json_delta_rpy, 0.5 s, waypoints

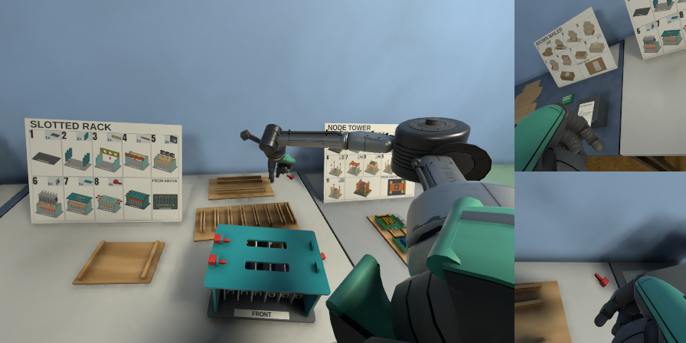R 516 -518 882, -1 0 -100, 28 -96 -1, 14, tips 15 26 124, 15 67 125, 6 43 74, -10 40 66, -22 39 60. L 375 358 1126, -1 -1 -100, -100 0 1, 19, tips 15 -23 124, 15 -71 125, 7 -43 74, -10 -40 66, -21 -39 60. Base. Head -40 29. Camera 129 -59 1306, 60 -57 -56, -64 -76 9

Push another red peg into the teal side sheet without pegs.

{"right": {"position": {"x": 30.6, "y": -141.1, "z": -28.9}, "rotation": {"roll": 0.2, "pitch": -0.3, "yaw": -15.9}, "thumb": {"thumb_x": 0.2, "thumb_y": 0.5, "thumb_z": 0.0}, "index": {"index_x": -0.2, "index_y": -0.7, "index_z": 0.3}, "middle": {"middle_x": 0.0, "middle_y": 0.5, "middle_z": -0.3}, "ring": {"ring_x": 0.0, "ring_y": -0.1, "ring_z": 0.0}, "little": {"little_x": 0.2, "little_y": 0.3, "little_z": -0.8}}, "left": {"position": {"x": 0.4, "y": 0.0, "z": -0.3}, "thumb": {"thumb_x": 0.1, "thumb_y": -0.9, "thumb_z": -0.1}, "index": {"index_x": -0.1, "index_y": 0.3, "index_z": 0.0}, "middle": {"middle_x": -0.1, "middle_y": -0.4, "middle_z": -0.3}, "ring": {"ring_x": 0.0, "ring_y": -0.2, "ring_z": 0.0}, "little": {"little_x": 0.0, "little_y": 0.0, "little_z": 0.1}}, "base": {"forward": 0.1, "left": 0.0, "turn_left": 0.0}, "head": {"pan": 0.2, "tilt": 0.0}}
